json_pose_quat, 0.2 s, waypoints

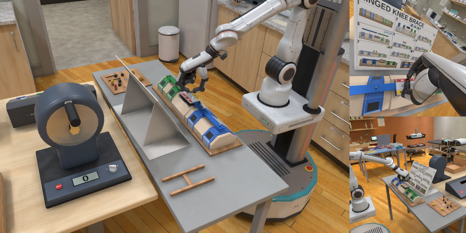R 557 -7 120, 6 11 -99, 88 -47 0, 2, tips 25 49 155, 25 83 156, 9 63 91, -14 60 82, -31 59 74. Base. Camera 1107 1013 825, -34 -73 -59, -91 41 2
{"arm": {"position": [0.557, -0.007, 0.120], "rotation": [0.032, -0.855, -0.515, -0.056], "gripper": 0.002, "thumb": [0.025, 0.049, 0.155], "index": [0.025, 0.083, 0.156], "middle": [0.009, 0.063, 0.091], "ring": [-0.014, 0.060, 0.082], "little": [-0.031, 0.059, 0.074]}, "base": [0.000, 0.000, 0.000]}

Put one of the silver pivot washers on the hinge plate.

{"arm": {"position": [0.550, 0.001, 0.114], "rotation": [0.037, -0.853, -0.519, -0.053], "gripper": 0.000, "thumb": [0.025, 0.053, 0.153], "index": [0.026, 0.080, 0.155], "ring": [-0.015, 0.060, 0.082], "little": [-0.030, 0.059, 0.074]}}
